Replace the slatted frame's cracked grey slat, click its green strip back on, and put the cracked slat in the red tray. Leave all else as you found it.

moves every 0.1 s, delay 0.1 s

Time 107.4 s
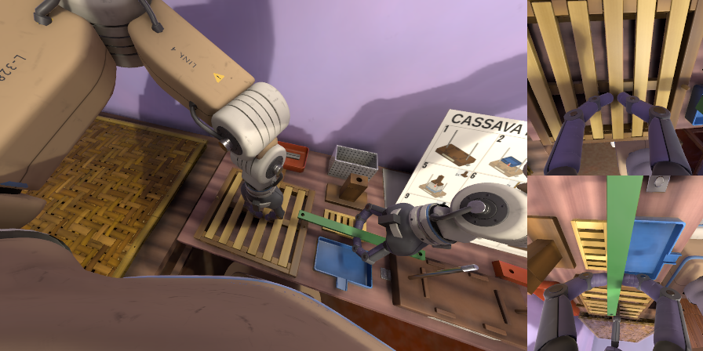C555 R551606282469593519467508406012t500485629i500514630e615508258 L498614296502600500594498466005t500512645i500490646e456515317 E516555

L498501500
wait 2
Lt500485493i500522488
Lt500493496i500512494
Lt500501500i500499500
Lt500504501i500495501
Lt500505501i500494501
Lt500505502i500493502
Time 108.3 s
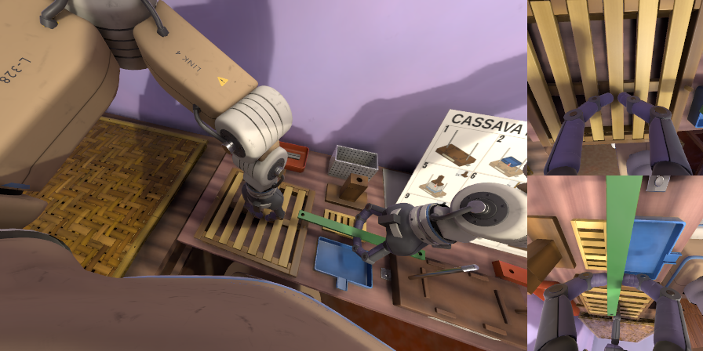C555 R551606282469593519467508406012t500485629i500513630e616509258 L499615296502600500594498466008t500513645i500488646e456515317 E516555

R498499500 L499494499t500505502i500497501
R497499500 L499485499500500501500t500505502
R493499501 L490480505t500502501i500501500
R487500503 L474478514501500501500t500499500
R477502507 L462480521t500498499
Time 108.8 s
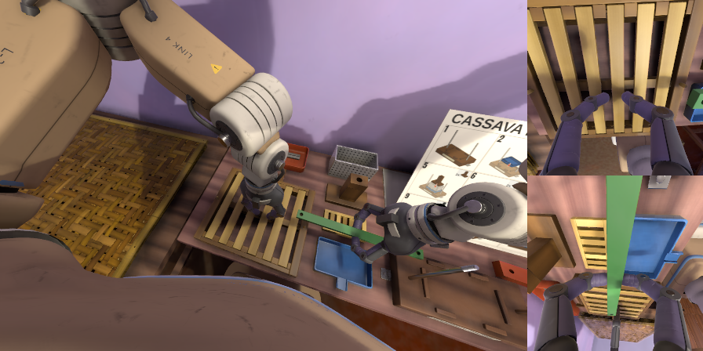C555 R549606282469593519467508406012t500485629i500513630e613508261 L495609298501600500594499466017t500518647i500484647e450509317 E516555

R464504511501500500500 L458483524e452485503
R455505514 L464487520
R452505515e452502529 L474490514
R451505516 L485494508500500501500
R450506515
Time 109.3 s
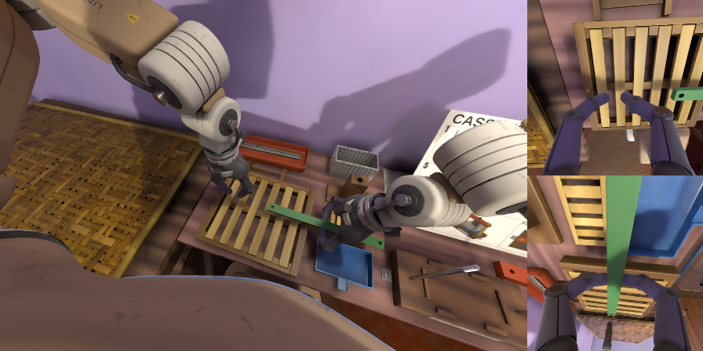C555 R528609290470593519467509406012t500485629i500513630e590510276 L478601309501600501594499466015t500516646i500485647e431504317 E516555

R452506515
R453506515
R459505513e462510508
R466504510e467507504
R473504508
